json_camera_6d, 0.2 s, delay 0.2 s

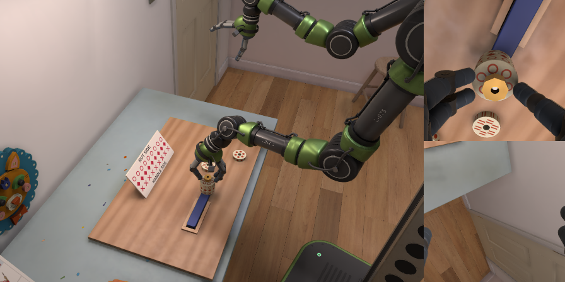R 57 -383 1472, -59 32 74, -64 -75 -18, 126, tips 0 -75 146, 12 74 147, -12 74 147. L -13 122 1308, -3 73 68, -100 -1 -3, 38, tips 0 28 145, 12 -27 147, -12 -27 146. Base. Camera 1083, 3 -73 -68
{"right": {"position": [0.057, -0.383, 1.472], "rotation": [-0.495, 0.579, -0.647, -0.636, -0.750, -0.184], "gripper": 0.126, "thumb": [0.000, -0.075, 0.146], "index": [0.012, 0.074, 0.147], "middle": [-0.012, 0.074, 0.147]}, "left": {"position": [-0.013, 0.122, 1.308], "rotation": [0.019, 0.680, -0.733, -0.999, -0.006, -0.032], "gripper": 0.038, "thumb": [0.000, 0.028, 0.145], "index": [0.012, -0.027, 0.147], "middle": [-0.012, -0.027, 0.146]}, "base": [0.000, 0.000, 0.000]}

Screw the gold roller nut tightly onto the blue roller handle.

{"right": {"position": [0.057, -0.383, 1.473], "rotation": [-0.495, 0.579, -0.647, -0.636, -0.750, -0.185], "gripper": 0.126, "thumb": [0.000, -0.075, 0.146], "index": [0.012, 0.074, 0.147], "middle": [-0.012, 0.074, 0.147]}, "left": {"position": [-0.015, 0.122, 1.307], "rotation": [0.856, 0.371, -0.359, -0.515, 0.568, -0.642], "gripper": 0.039, "thumb": [0.000, 0.028, 0.145], "index": [0.012, -0.027, 0.146], "middle": [-0.012, -0.027, 0.146]}, "base": [0.000, 0.000, 0.000]}
